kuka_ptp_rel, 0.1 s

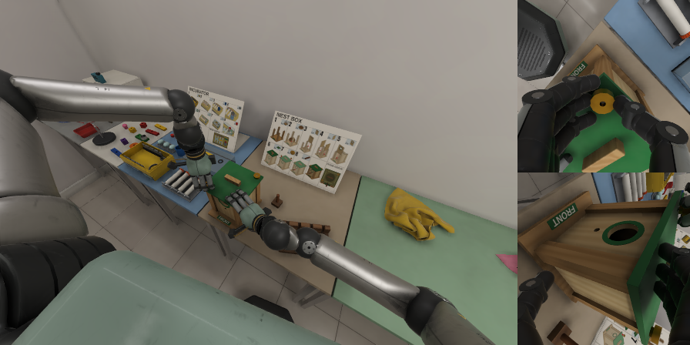R joints 35 17 -77 112 -15 -51 51, 419 206 143, 44 69 -57, 31 48 82, 109, tips 0 -64 145, 23 63 147, 0 63 146, -23 63 146. L joints 120 62 -129 117 -73 6 -9, 449 352 205, 0 0 -100, 87 48 1, 21, tips 0 19 145, 23 -13 146, 0 -20 147, -23 -14 145. Torso joints 804. Base. Head 20 48. Camera 127 27 728, 63 22 -75, 34 -94 0

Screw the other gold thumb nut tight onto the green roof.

R: PTP_REL {A1 0.01, A2 -0.04, A3 0.04, A4 0.02, A5 -0.09, A6 -0.06, A7 0.06}
R: GRIP(94.3)
L: PTP_REL {A1 0.19, A2 0.31, A3 -0.29, A4 0.03, A5 0.50, A6 -0.11, A7 -13.11}
L: GRIP(5.6)
